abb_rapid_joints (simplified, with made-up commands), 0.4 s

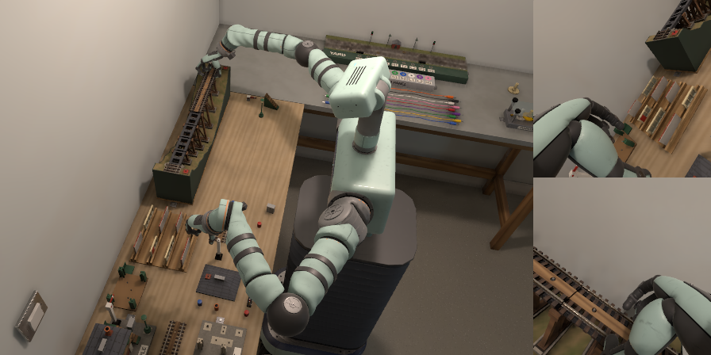R joints 65 73 -63 50 135 -61 1, 601 -499 171, -1 27 -96, 100 2 -1, 24, tips 14 13 91, 14 63 92, 6 38 54. L joints 55 90 -43 131 93 -75 69, 428 261 232, 0 1 -100, -97 26 0, 39, tips 13 -4 104, 13 -74 105, 5 -36 62. Torso joints 295. Base. Camera 189 982 1394, 6 -64 -76, -98 -18 7
T_ROB_R: MoveAbsJ [65.2,73.4,-62.8,49.6,134.8,-61.0,0.8], v10, fine, tool0;
T_ROB_R: g_MoveTo 24.3;
T_ROB_R: Set_thumb [13.5,13.4,91.5];
T_ROB_R: Set_index [13.7,62.7,92.3];
T_ROB_R: Set_middle [5.6,37.8,54.1];
T_ROB_L: MoveAbsJ [55.4,89.9,-42.5,131.4,92.6,-75.1,68.8], v10, fine, tool0;
T_ROB_L: g_MoveTo 38.8;
T_ROB_L: Set_thumb [12.7,-3.9,104.4];
T_ROB_L: Set_index [12.9,-74.2,105.1];
T_ROB_L: Set_middle [5.4,-36.3,62.2];
Set_torso [294.7];
Set_base [0.0,0.0,0.0];

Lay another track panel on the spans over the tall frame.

T_ROB_R: MoveAbsJ [68.4,82.3,-67.0,71.6,126.3,-54.9,17.1], v300, fine, tool0;
T_ROB_R: g_MoveTo 27.7;
T_ROB_R: Set_thumb [12.7,11.8,90.4];
T_ROB_R: Set_index [12.8,66.9,91.2];
T_ROB_R: Set_middle [5.6,37.2,60.6];
T_ROB_L: MoveAbsJ [55.4,90.0,-42.5,131.5,92.6,-75.1,68.8], v10, fine, tool0;
T_ROB_L: Set_thumb [12.7,-3.5,104.4];
T_ROB_L: Set_index [13.0,-74.3,105.1];
T_ROB_L: Set_middle [5.4,-36.3,62.3];
Set_base [0.0,0.1,0.0];
